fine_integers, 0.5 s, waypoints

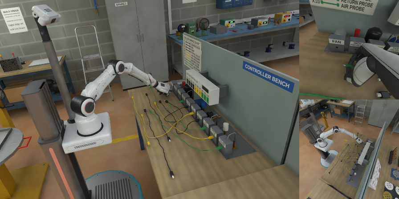R 724 543 9, 11 42 -90, 97 -25 0, 0, tips 25 52 154, 26 82 156, 9 64 89, -14 60 79, -31 60 72. Base. Camera 278 -1170 912, 15 87 -47, 97 -22 -11
72426,54262,932,-22260,-17280,-5131,0,2500,5207,15404,2563,8175,15633,913,6446,8889,-1406,6026,7947,-3127,6000,7225,0,0,0

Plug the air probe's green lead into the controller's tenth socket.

71961,51309,9421,-23364,-16284,-5557,0,2760,6483,14722,2863,6873,14938,914,6390,8871,-1468,6142,7926,-3053,5931,7220,-7,1,1
